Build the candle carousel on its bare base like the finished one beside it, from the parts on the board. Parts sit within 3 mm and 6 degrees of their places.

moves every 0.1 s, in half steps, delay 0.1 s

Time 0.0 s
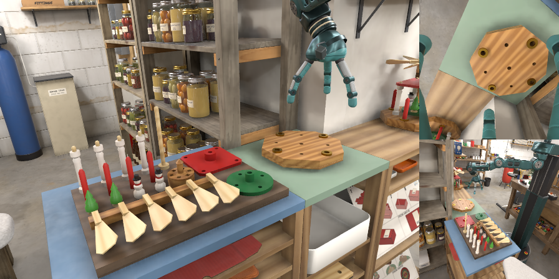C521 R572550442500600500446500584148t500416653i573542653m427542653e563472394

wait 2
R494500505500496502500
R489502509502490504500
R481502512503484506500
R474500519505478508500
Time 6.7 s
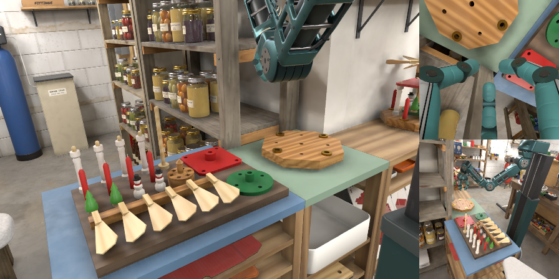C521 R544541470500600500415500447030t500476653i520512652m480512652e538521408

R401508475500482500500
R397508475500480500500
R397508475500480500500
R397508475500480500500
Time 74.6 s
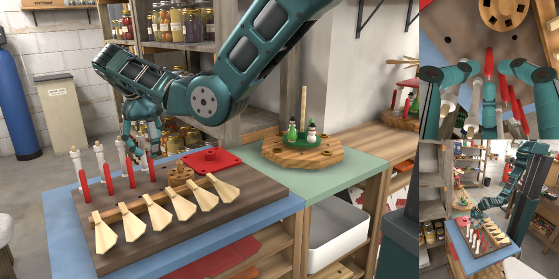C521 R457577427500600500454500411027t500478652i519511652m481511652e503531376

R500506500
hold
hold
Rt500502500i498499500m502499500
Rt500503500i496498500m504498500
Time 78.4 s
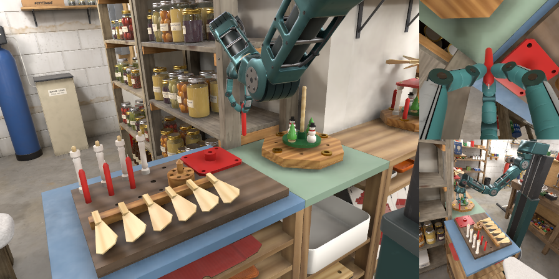C521 R526563473500600500426500433008t500488651i510506652m489506652e532528402

R591504560502514500500i476489484m524487483
R589504558502512500500i476489484m524487483
R582504553502512500500i476489484m525487483
R570508546502510500500i476489484m525487483
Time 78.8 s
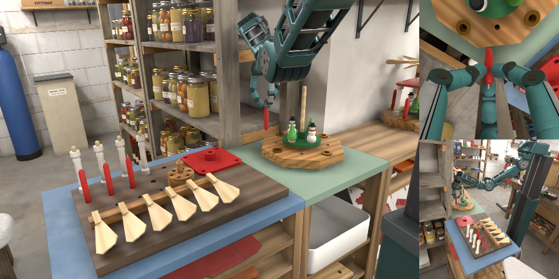C521 R545564486499600500420499440008t500488651i510506652m489506652e540520411

R548514531502506500500i476489484m525487483
R524518515502504498500i476489484m524488483
R507512505i476489484m525488483
Ri476489484m525488483
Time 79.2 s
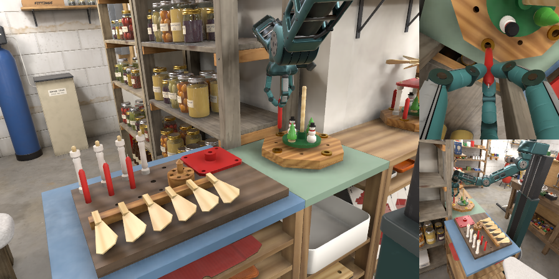C521 R556567493499600500417500445008t500488651i510506652m489506652e545513417

R500500500i476489484m525488483
Ri476489484m525488483
R502502500i476489484m525488483
R502514498500500502500i476489484m525488483
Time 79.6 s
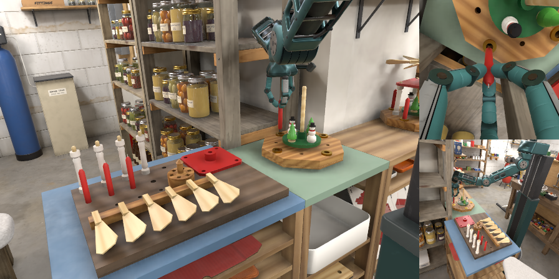C521 R556567493500600501417500445008t500488651i510506652m489506652e545513417

R502526498i476489484m525488483
R500530498500500502500i476489484m525488483
R500526500i476489484m525488483
R500526500i476489484m525488483
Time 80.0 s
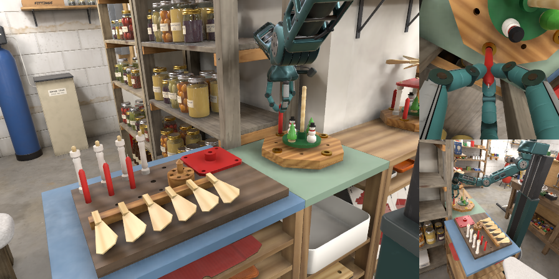C521 R556572493499600501417500445008t500488651i510506652m489506652e546514417

R500524500i476489484m525488483
R500522500i476490484m525488483
R500520500i476490484m525488483
Ri476490484m525488483
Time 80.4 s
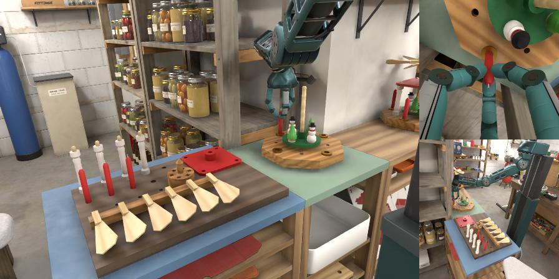C521 R556577493499600501417499445008t500488651i510506652m489506652e546514417

Ri476490484m525488483
R500502498i476490484m525488483
Ri476490484m525488483
R500502500498500500500t500512494i482493490m518491489
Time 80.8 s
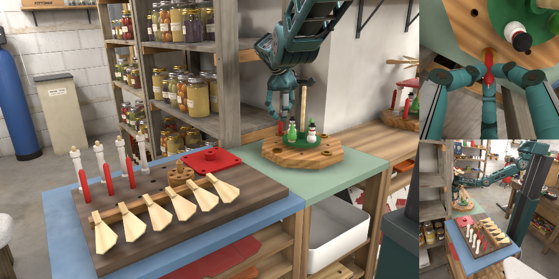C521 R556578493499600501417500445008t500488651i510506652m489506652e546514417

Rt500503498i495498497m506497497
R500502500t500499500i501500500m499500500
Rt500499500i501501500m499501500
Rt500498500i501501500m499501500
Rt500498500i502501500m498501500
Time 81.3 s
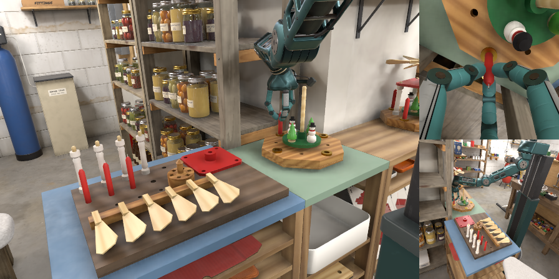C521 R556578493498600500417499445012t500486652i512507652m487507652e546513417

Rt500493500i506504500m494503500
Rt500493500i507504500m493504500
Rm495503500
hold
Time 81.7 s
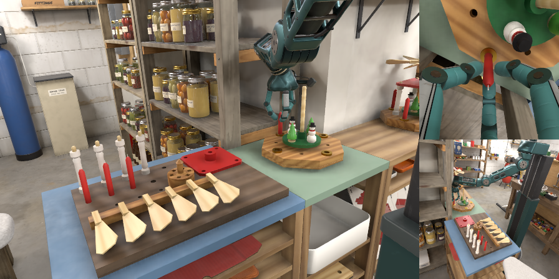C521 R556579493498600500417499445022t500480652i516509652m483510652e546513417

R500494500
R500478500
R500460500
R498450498
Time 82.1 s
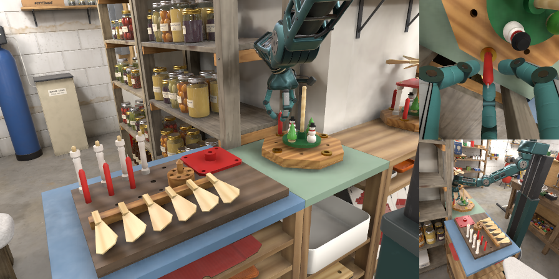C521 R557577493499600500417499445028t500478652i519511652m481511652e546513417

R489452493
R467464480500496500500
R446476466500492500500
R424486452500490500500
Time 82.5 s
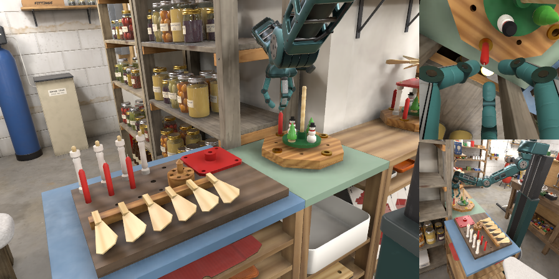C521 R554567491498600501417499444028t500478652i519511652m481511652e544516415

R413492443500488500500
R407498440498488498500
R407500440498488498500
R407502440498488500500
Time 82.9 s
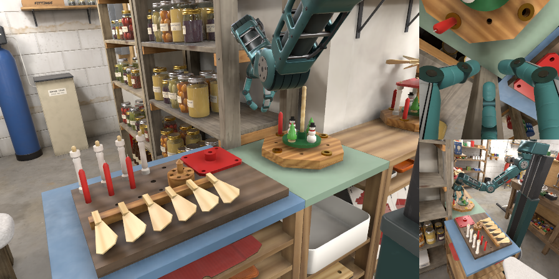C521 R536565479499600501422500437028t500478652i519511652m481511652e536525406

R409502440498488502500
R407502442500488500500
R407502442500488500500
R407502440498488500500
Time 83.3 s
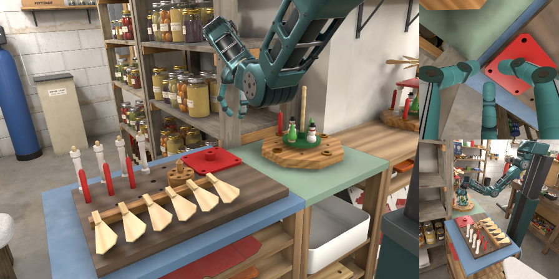C521 R516565466499600501428500431028t500478652i519511652m481511652e528531397

R407502440498488500500
R409502442498488500500
R409502442500488500500
R407500440500486500500
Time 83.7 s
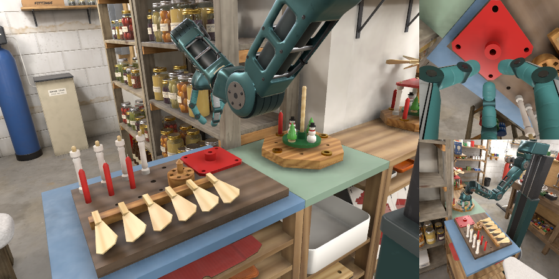C521 R496566453500600500435500424028t500478652i519511652m481511652e519533389

R407502440498486500500
R407502442498488500500
R407502442500488500500
R407502442500488502500
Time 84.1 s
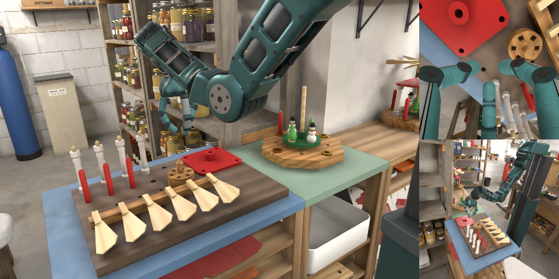C521 R476566440500600500442500418028t500478652i519511652m481511652e510532383

R409502442500488502500
R411502440498488500500
R415504443498488500500
R433512455500492500500
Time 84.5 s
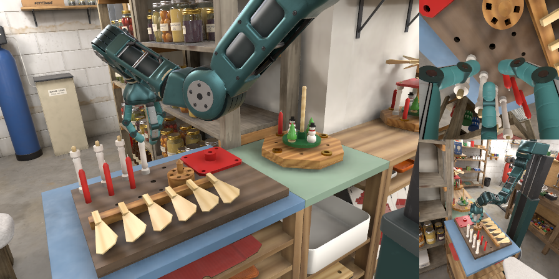C521 R456567427500600500450500413028t500478652i519511652m481511652e500528378

R452522471500494502500
R476536487
R494546497
R502548500
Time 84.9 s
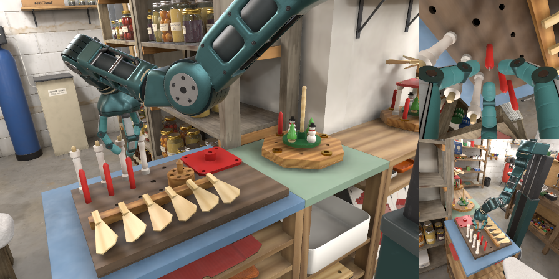C521 R445571420500600500454500411028t500478652i519511652m481511652e495525374

R502538500500500500500
R500522500
hold
hold
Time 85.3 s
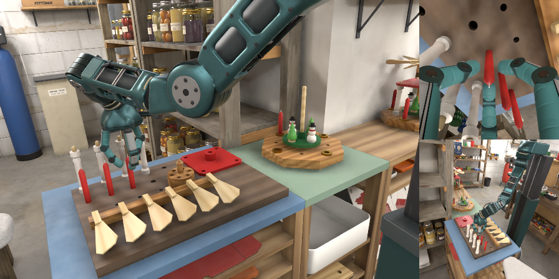C521 R445579420500600500454500411028t500478652i519511652m481511652e495526374

hold
Rt500502500i498499500m503498500
Rt500504500i496498500m504498500
Rm504498500
Rt500504501i496498500m504498500
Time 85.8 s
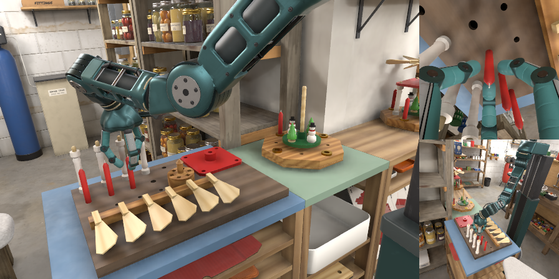C521 R445579420500600500454500411025t500479652i518510652m483510652e495526374

Rt500504501i496498500m504498500
Rt500504500i496498500m504498500
Rt500505500i496498500m504497500
Rt500505500i496498500m504497500
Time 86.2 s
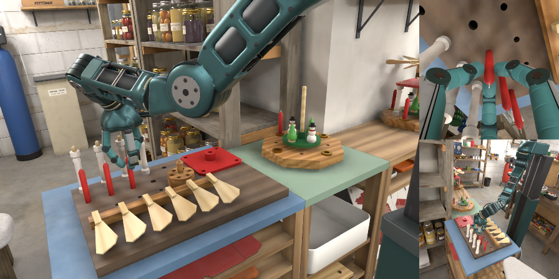C521 R445579420500600500454500411015t500484653i514508652m487508653e495526374

Rt500503500i498499500m501500500
Rt500507496i491495494m510494494
Rt500513492i482490488m518489488
Rt500518488i476486482m524486482
